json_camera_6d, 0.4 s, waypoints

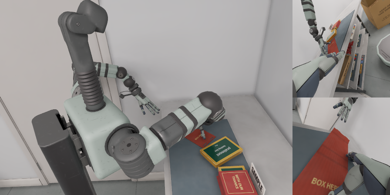R 271 184 1147, 3 86 51, -36 -47 80, 81, tips 13 -31 89, 18 110 89, 2 111 91, -11 111 88. L -8 84 1277, 12 84 53, -80 -24 55, 40, tips 57 -74 73, 29 -121 81, 4 -132 82, -19 -122 82. Base. Camera 799, -11 -84 -53
{"right": {"position": [0.271, 0.184, 1.147], "rotation": [-0.931, 0.208, -0.300, -0.364, -0.469, 0.805], "gripper": 0.081, "thumb": [0.013, -0.031, 0.089], "index": [0.018, 0.110, 0.089], "middle": [0.002, 0.111, 0.091], "ring": [-0.011, 0.111, 0.088]}, "left": {"position": [-0.008, 0.084, 1.277], "rotation": [-0.590, 0.489, -0.642, -0.798, -0.236, 0.554], "gripper": 0.040, "thumb": [0.057, -0.074, 0.073], "index": [0.029, -0.121, 0.081], "middle": [0.004, -0.132, 0.082], "ring": [-0.019, -0.122, 0.082]}, "base": [0.000, 0.000, 0.000]}

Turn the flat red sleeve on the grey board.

{"right": {"position": [0.270, 0.184, 1.147], "rotation": [-0.922, 0.218, -0.321, -0.387, -0.460, 0.799], "gripper": 0.081, "thumb": [0.010, -0.030, 0.090], "index": [0.018, 0.110, 0.089], "middle": [0.005, 0.108, 0.093], "ring": [-0.011, 0.111, 0.087]}, "left": {"position": [-0.008, 0.084, 1.277], "rotation": [-0.591, 0.488, -0.643, -0.798, -0.236, 0.554], "gripper": 0.040, "thumb": [0.057, -0.074, 0.073], "index": [0.029, -0.123, 0.078], "middle": [0.004, -0.132, 0.082], "ring": [-0.019, -0.124, 0.079]}, "base": [0.000, 0.000, 0.000]}
